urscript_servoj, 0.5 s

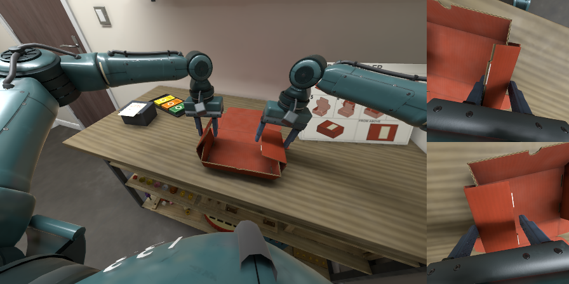R joints 97 30 -88 92 98 -90 62, 486 -95 98, 1 10 -99, 0 99 10, 82. L joints 106 33 -100 92 106 -83 57, 487 117 96, 0 -10 -100, 1 99 -10, 42. Torso joints 266. Base. Head 12 42. Camera 110 18 400, 73 16 -67, 21 -98 0
servoj([1.6857, 0.5317, -1.5283, 1.5997, 1.7148, -1.5768, 1.0753]) # right
rq_move(65) # right
servoj([1.8432, 0.5766, -1.7529, 1.6125, 1.8490, -1.4461, 0.9957]) # left
rq_move(157) # left
set_torso([0.266])
set_base([0.000, 0.000, 0.0000])
set_head([0.2110, 0.7339])

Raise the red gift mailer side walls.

servoj([1.6969, 0.6727, -1.5533, 1.6363, 1.7247, -1.5797, 0.9682]) # right
rq_move(69) # right
servoj([1.8584, 0.7202, -1.7839, 1.6394, 1.8375, -1.4676, 0.8787]) # left
set_torso([0.265])
set_base([0.000, 0.000, -0.0002])
set_head([0.2103, 0.7324])
